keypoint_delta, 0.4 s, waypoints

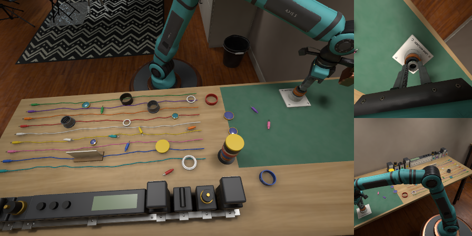R 533 582 508, 0 100 1, 50 -1 86, 26. Base. Camera 1432, -4 85 52, 100 5 0

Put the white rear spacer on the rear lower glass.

R501509500501500504497500496 B500500500
